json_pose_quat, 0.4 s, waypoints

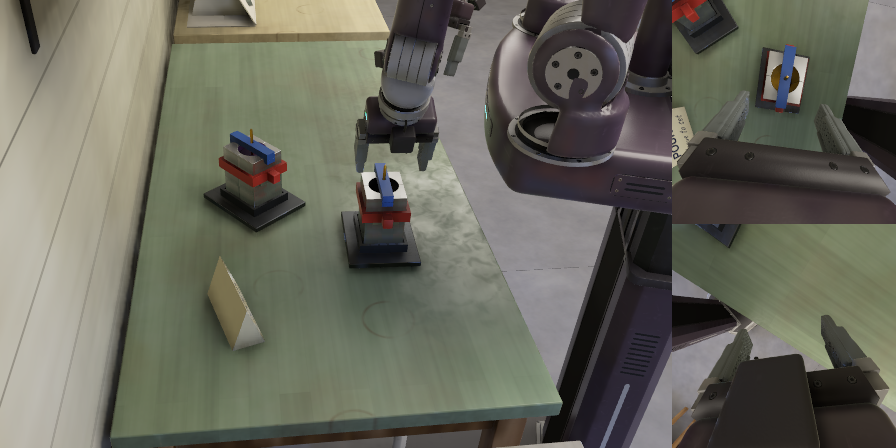R 264 -301 199, 18 34 -92, 88 -48 0, 93. L 279 67 192, 11 -36 -93, -96 -29 0, 86. Base. Camera 182 1009 767, 15 -79 -60, -98 -21 3
{"right": {"position": [0.264, -0.301, 0.199], "rotation": [0.101, -0.842, -0.502, -0.168], "gripper": 0.093}, "left": {"position": [0.279, 0.067, 0.192], "rotation": [0.117, 0.788, -0.584, 0.154], "gripper": 0.086}, "base": [0.000, 0.000, 0.000]}

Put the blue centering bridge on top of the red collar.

{"right": {"rotation": [0.101, -0.842, -0.503, -0.169]}, "left": {"position": [0.260, 0.131, 0.224], "rotation": [0.118, 0.788, -0.583, 0.155], "gripper": 0.094}}
